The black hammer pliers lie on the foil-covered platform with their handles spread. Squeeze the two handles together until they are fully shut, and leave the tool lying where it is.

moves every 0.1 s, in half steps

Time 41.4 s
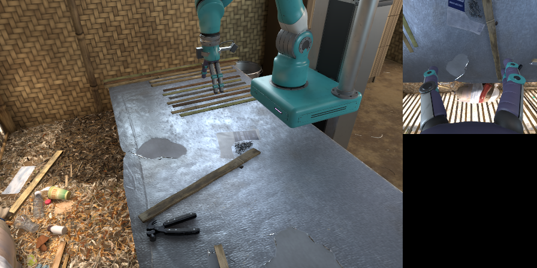C534 R505601469500600500536500407106t500437622i510562623m490562623e556516499

Rt500501500i500499500m500499500
R498504486501498502500t500509500i500491500m500491500
R496510464504496505500t500512500i500488500m500488500
R491520436508492512500t500509500i500494500m500494500
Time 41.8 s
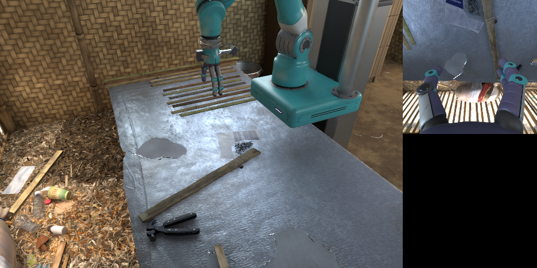C534 R504602464497600502538503408092t500446623i510553624m490553624e555517497

R488528412507490517500t500506501i500496501m500496501
R486536398505492519500t500499499i500498499m500498499
R486540396504494522500t500500499
R486542396500494523500t500501499
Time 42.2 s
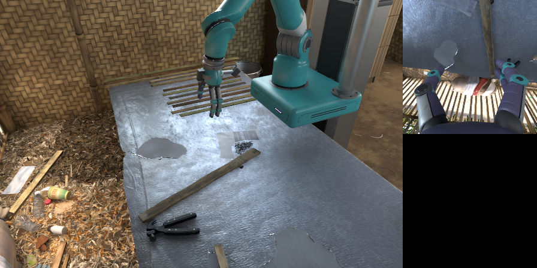C534 R501610444483598506542513410088t500448622i510550623m490550623e551523485

R488544396496496522500t500511501i500493501m500493501
R488548397494498522500t500501500i500499500m500499500
R486550398492500523500i500501500m500501500
R487554400489502522500
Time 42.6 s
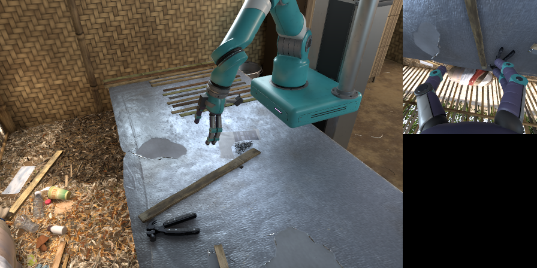C534 R498619423468595502541516410084t500451622i510548623m490548623e550533471

R486558404487502520500
R486562406484504519500
R487566408482504517500
R488570412480504516500
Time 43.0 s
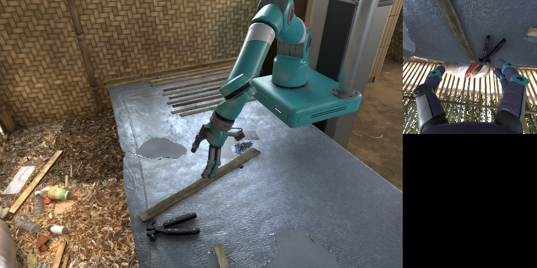C534 R496631405458591495537512408086t500449622i510549623m490549623e549548458

R487574416480504516500
R488572427479504514500
R490564441480504512500
R493546458484502509500
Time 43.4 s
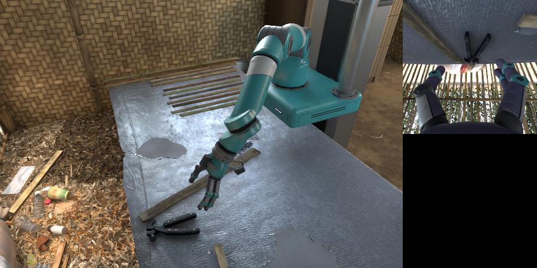C534 R493646389449584484533502406086t500449622i510550623m490550623e548565450

R495528476
R497512490
R497504497498500501500
hold
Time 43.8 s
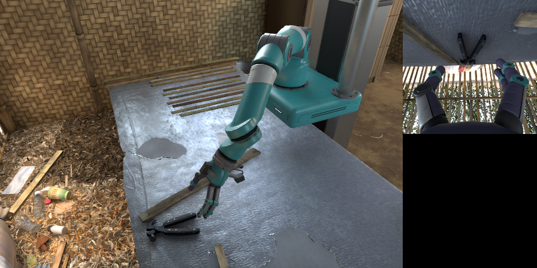C534 R493649387447583482533500405086t500449622i510550623m490550623e549570449

hold
R500502500
R504514499497500505500
R508530498496500509500
